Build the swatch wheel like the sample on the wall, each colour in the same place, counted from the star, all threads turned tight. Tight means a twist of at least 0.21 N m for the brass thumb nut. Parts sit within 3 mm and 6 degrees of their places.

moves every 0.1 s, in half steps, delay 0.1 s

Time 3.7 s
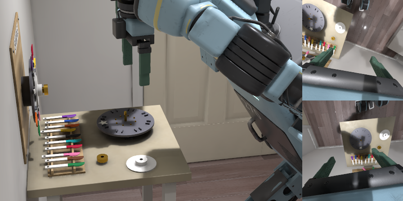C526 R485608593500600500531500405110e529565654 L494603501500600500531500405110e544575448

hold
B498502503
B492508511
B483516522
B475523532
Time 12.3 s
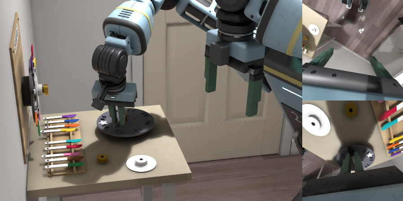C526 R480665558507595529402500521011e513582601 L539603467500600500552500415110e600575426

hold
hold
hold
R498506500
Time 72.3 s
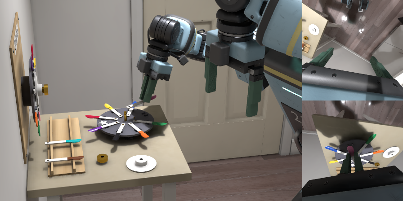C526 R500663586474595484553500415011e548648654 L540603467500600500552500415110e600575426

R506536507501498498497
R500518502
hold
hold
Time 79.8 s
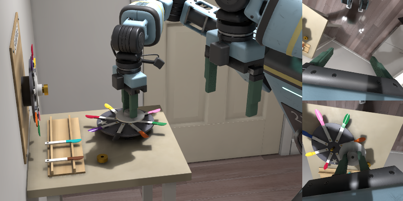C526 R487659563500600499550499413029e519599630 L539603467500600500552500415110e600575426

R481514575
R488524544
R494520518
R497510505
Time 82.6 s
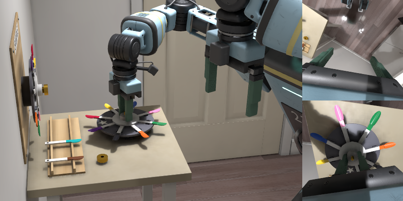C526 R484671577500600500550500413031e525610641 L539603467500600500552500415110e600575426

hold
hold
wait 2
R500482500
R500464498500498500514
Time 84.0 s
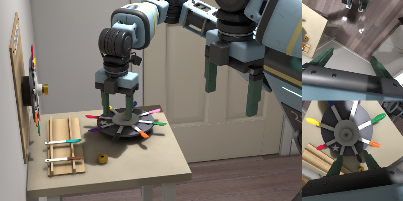C526 R478662560500600500596500472060e515598624 L539603467500600500552500415110e600575426

R479500439498422500500
R482500441498422500500e475496446
R482500443500424500500e475504446
R480502441500422500500
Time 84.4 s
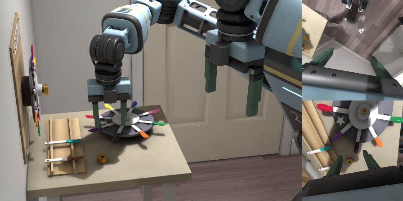C526 R474662547500600500596500529060e510597612 L539603467500600500552500415110e600575426

R480508441498424500500
R483514446498432500500
R488528466500454500500
R494536485500478500500
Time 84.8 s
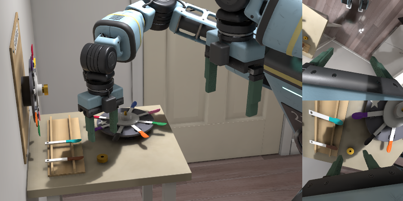C526 R469664535500600500569500573060e506598601 L540603467500600500552500415110e600575426

R498528499
R500512500
hold
hold
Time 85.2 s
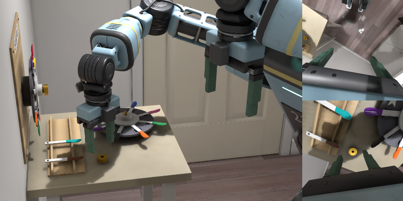C526 R469669534500600500565500576060e505599600 L539603467500600500552500415110e600575426

hold
R502516500500500500481
R504532499
R502540500
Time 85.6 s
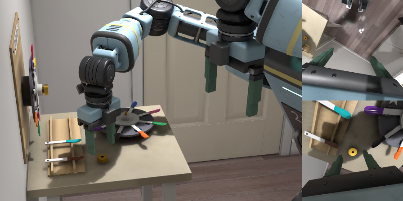C526 R469671534500600500565499576060e505600600 L540603467500600500552500415110e600575426

R500538500
R500532500
R502522500
R502512500
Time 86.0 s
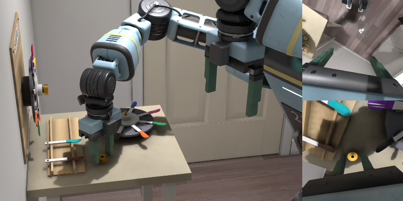C526 R469679534500600500565500576041e504603599 L539603467500600500552500415110e600575426

R500504500500500500480
hold
R500500500
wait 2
R500498500500500500490
R500492500
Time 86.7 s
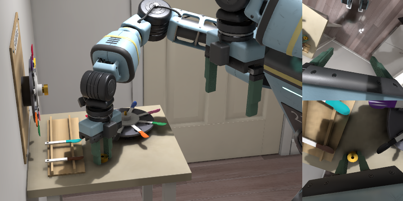C526 R469679534500600500565499576029e504603599 L539603467500600500552500415110e600575426

R500476500
R500460500
R500440500
R500428502500496500500
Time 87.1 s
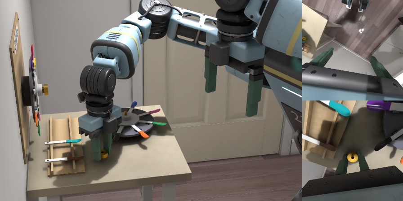C526 R470673534500600500565500576029e505600600 L539603467500600500552500415110e600575426

R504430516500484500500
R507440531500468500500
R516464550500450500500
R519486563500438500500e518516568
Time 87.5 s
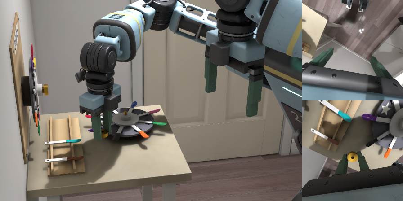C526 R471659539500600500551500586029e508596607 L539603467500600500552500415110e600575426

R521500569500432500500
R523502571500430500500
R523498571500430500500
R521498569500430500500
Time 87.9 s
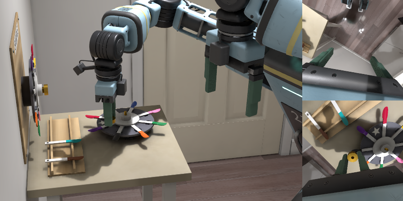C526 R476659554500600500502500600029e513601623 L539603467500600500552500415110e600575426

R523500569502428500500
R523500569502430500500
R523498569500432500500
R520500565500436500500
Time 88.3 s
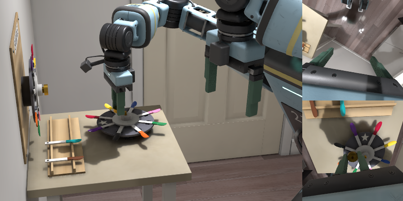C526 R481659568500600500452500588029e521608636 L539603467500600500552500415110e600575426

R515512546502454500500
R508524525502474500500
R502522510500488500500
R500510502500496500500
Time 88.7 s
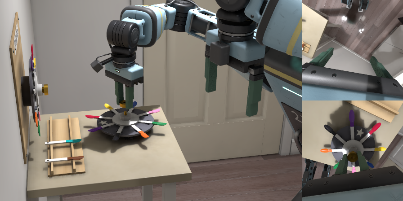C526 R484662577500600500428500570029e525612641 L539603467500600500552500415110e600575426

R500502500
hold
hold
R500504500
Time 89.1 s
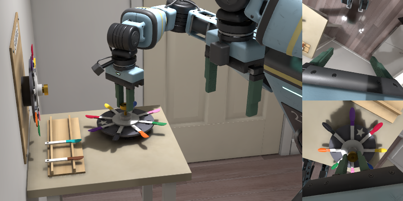C526 R484663577500600500428500569029e525612641 L539603467500600500552500415110e600575426

R500508500
R500510500
R500510500
R500510500
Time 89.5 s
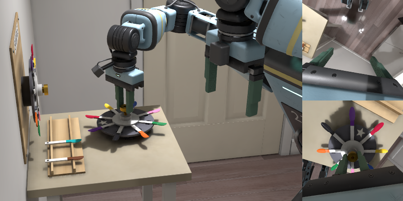C526 R484665577500600500428500569029e525613641 L539603467500600500552500415110e600575426

R500510500
R500508500
R500506500
hold
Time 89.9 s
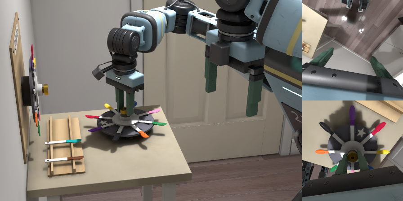C526 R484666577500600500428500569029e525613641 L540603467500600500552500415110e600575426

hold
R500504500500528500500
R500504500500558500500
R500502500500582500500e498510500
R500502500500598500500
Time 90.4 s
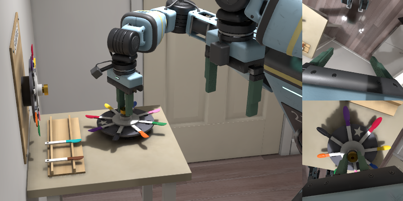C526 R484666577500600500450500587028e525614641 L540603467500600500552500415110e600575426

R500502500500608500500
R500502500500610500500
R500502500500610500500
R500502500500608500500
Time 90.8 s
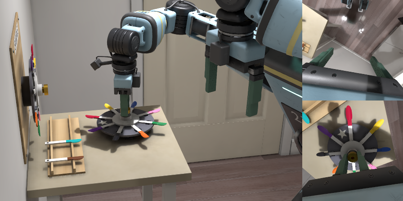C526 R484666577500600500517500599027e525614641 L540603467500600500552500415110e600575426

R500502500500610500500
R500502498500610500500
R500502498500608500500
R500502498500608500500
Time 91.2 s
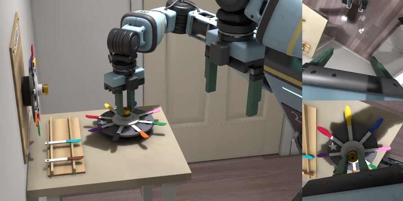C526 R484667577500600500589500547027e525613641 L540603467500600500552500415110e600575426

R500502498500608500500
R500500498500610500500e498508500
R500500498500608500500
R500500498500610500500
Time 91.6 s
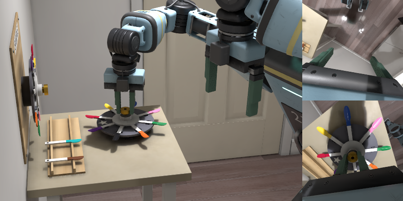C526 R484667577500600500595500468027e525614641 L540603467500600500552500415110e600575426

R498500499500608500500
R498500499500612500500
R498500499500610502500
R498500499500610502500
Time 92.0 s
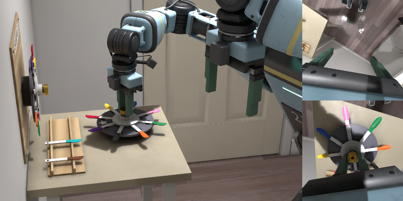C526 R484667577500600500542500409027e525613641 L540603467500600500552500415110e600575426

R498500499500608500500
R498500499500610500500
R498500500500610502500
R498500500500608502500
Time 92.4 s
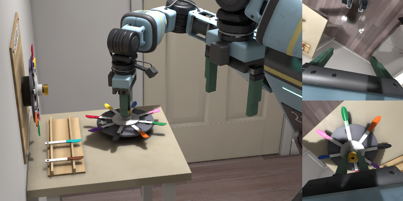C526 R484667577500600500463500407027e525612641 L540603467500600500552500415110e600575426

R498500500500610500500e498508500
R498500500500610500500
R498500500500610502500
R498500500500606502500
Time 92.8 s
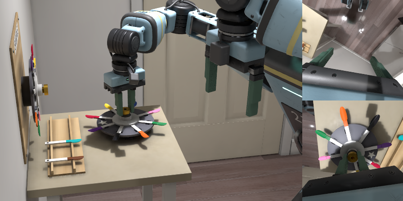C526 R484667577500600500407500463027e525613641 L540603467500600500552500415110e600575426

R498500500500590500500
R498500500500570500500
R498500500500540500500
R498500500500514500500
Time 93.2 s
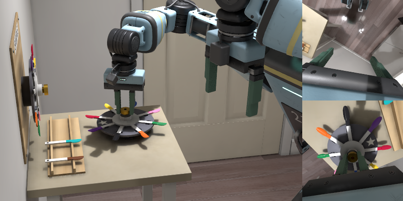C526 R484667577500600500402500519027e525613641 L540603467500600500552500415110e600575426

hold
hold
R500500500500500500513
hold
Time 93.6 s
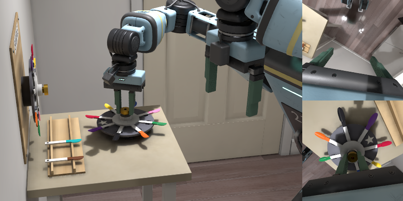C526 R484667577500600500403500525031e525613641 L540603467500600500552500415110e600575426

hold
hold
R500500500500484500500
R500500500500458500500
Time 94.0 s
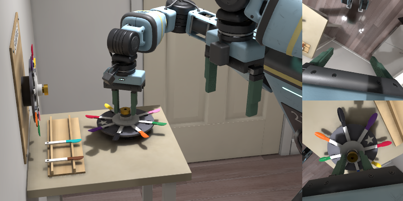C526 R484667577500600500402500521040e525613641 L540603467500600500552500415110e600575426

R500500500500430500500
R500500500500406500500
R500500500500392500500
R500500500500388500500
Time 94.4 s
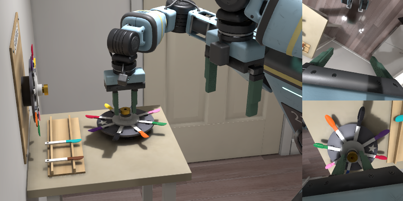C526 R484667577500600500409500458040e525612641 L539603467500600500552500415110e600575426

R500500500500386500500e498506499
R500500500500388500500
R500500502500390500500
R500500500500388500500
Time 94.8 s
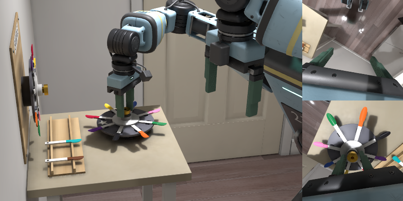C526 R484667577500600500469500405040e525613641 L539603467500600500552500415110e600575426

R500500500500386500500
R500500500500388500500
R500500500500388500500
R500500500500388500500
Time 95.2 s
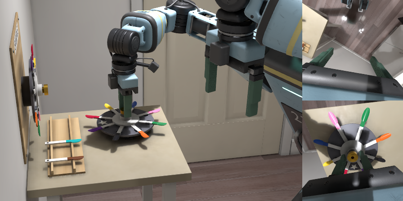C526 R484667577500600500541500409040e525613642 L539603467500600500552500415110e600575426

R500500500500388500500e498506499
R500500500500388500500
R500500500500390500500
R500498500500388500500
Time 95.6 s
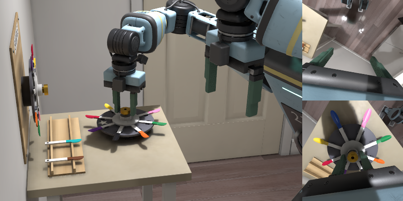C526 R484667577500600500598500479040e525613642 L539603467500600500552500415110e600575426

R500500500500388500500
R500500500500388500500
R500500500500388500500
R500500500500386502500e498506499
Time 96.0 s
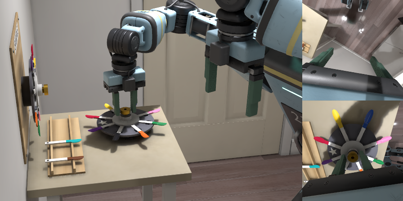C526 R484667577500600500587500549040e525613641 L539603467500600500552500415110e600575426

R500500500500388502500
R500502500500388500500
R500500500500388500500
R500500500500386500500
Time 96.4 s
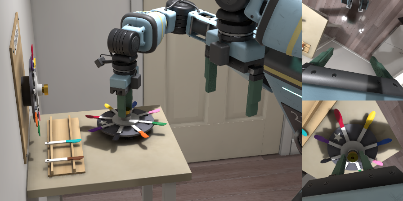C526 R484667577500600500511500599040e525613641 L539603467500600500552500415110e600575426

R500500500500398500500
R500500500500418500500
R500500500500444500500
R500500500500474500500
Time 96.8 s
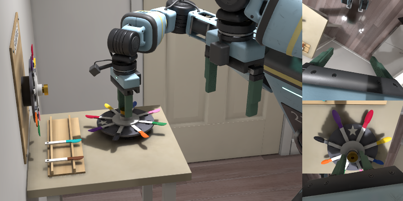C526 R484667577500600500452500587040e525613641 L539603467500600500552500415110e600575426

hold
R500500500500500500500
R500500500500500500460
hold
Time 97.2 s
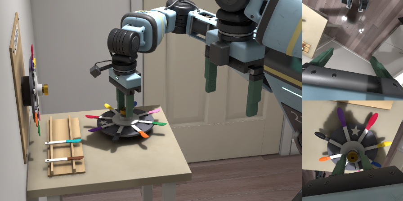C526 R484667577500600500449500586038e525613641 L539603467500600500552500415110e600575426

hold
hold
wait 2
R500500500500516500500
R500500500500542500500
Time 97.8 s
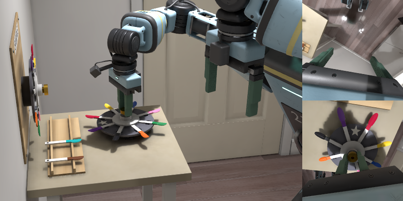C526 R484667577500600500450500587027e525613641 L539603467500600500552500415110e600575426

R500500500500570500500e498508500
R500500500500594500500
R500500500500606500500
R500500500500612500500
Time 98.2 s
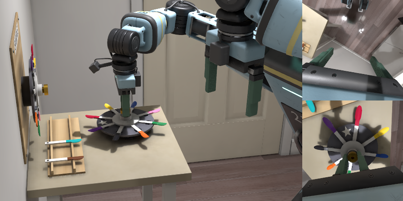C526 R484667577500600500505500600027e525614641 L539603467500600500552500415110e600575426

R500500500500612500500
R500500500500614500500
R500500500500612500500
R500500500500612500500
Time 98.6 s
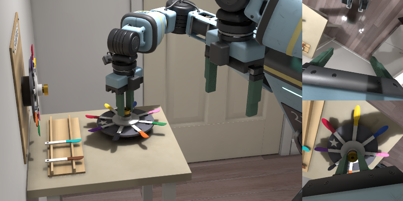C526 R484667577500600500570500572027e525613641 L539603467500600500552500415110e600575426

R500500500500612500500
R500500498500614500500e498506500
R500498498500612500500
R500498500500612500500
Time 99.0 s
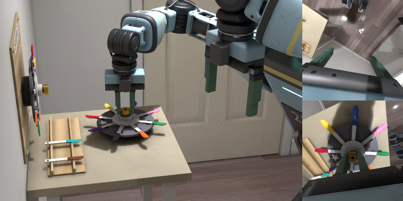C526 R484667577500600500599500486027e525614641 L539603467500600500552500415110e600575426

R498498500500612500500
R498498500500612500500
R498498499500612500500
R498498499500612500500
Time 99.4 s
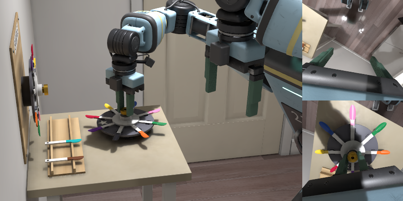C526 R484667577500600500556500417027e525613641 L540603467500600500552500415110e600575426

R498498500500612502500
R498498500500612502500
R498498500500612500500e500504502
R498498500500612500500
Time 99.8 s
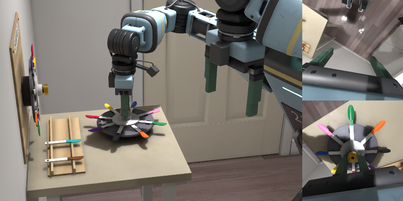C526 R484667577500600500477500403027e525613641 L540603467500600500552500415110e600575426

R498498500500614500500
R498498500500612502500
R498498500500612502500
R498498500500612500500
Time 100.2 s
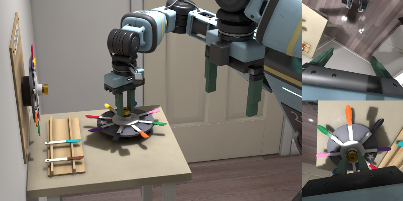C526 R484667577500600500412500452027e525613641 L540603467500600500552500415110e600575426

R498498500500604500500
R498498500500584500500e498504499
R498498500500556500500
R498498500500526500500
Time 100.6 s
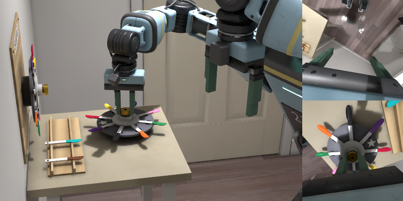C526 R484667577500600500401500513027e525613641 L540603467500600500552500415110e600575426

hold
hold
R498498500500500500514
hold
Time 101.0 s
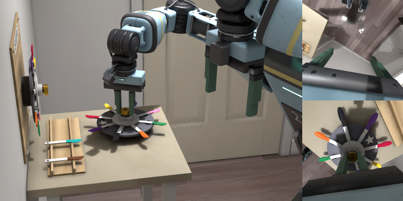C526 R484667577500600500403500525027e525613641 L540603467500600500552500415110e600575426

R500498500
hold
R502500500500494500500
R500500500500472500500
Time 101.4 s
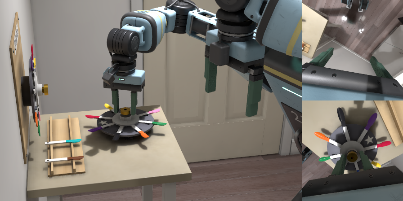C526 R484667577500600500403500524041e525613641 L539603467500600500552500415110e600575426

R500500500500444500500
R500500500500418500500
R500500500500398500500
R500500500500390500500
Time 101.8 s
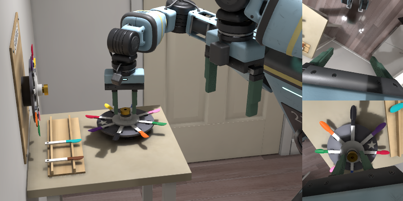C526 R484667577500600500402500478041e525613641 L539603467500600500552500415110e600575426

R500500500500388500500
R500500500500388500500
R500500500500388500500e500504502
R500500500500388500500
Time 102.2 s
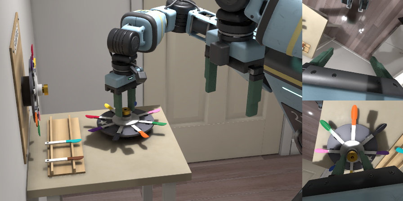C526 R484667577500600500442500419041e525612641 L539603467500600500552500415110e600575426

R500502500500386500500
R500500500500388500500
R500500500502388500500
R500500500502390500500e498506500
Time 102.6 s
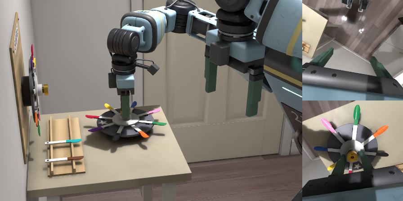C526 R484667577500600500531500405041e525612641 L539603467500600500552500415110e600575426

R500500500500386500500
R500502502500386500500
R500500500500388500500
R500500500500388500500
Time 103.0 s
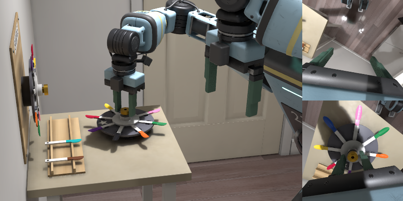C526 R484667577500600500591500459041e525613641 L539603467500600500552500415110e600575426

R500498500500388500500
R500500500500388500500
R500500500500388500500
R500500500500388500500
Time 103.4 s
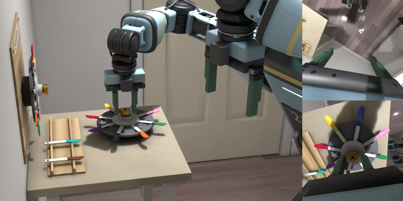C526 R484667577500600500591500541041e525613641 L539603467500600500552500415110e600575426

R500500500500388500500e498508500
R500500500500388500500
R500502500500388500500
R500500500500388500500
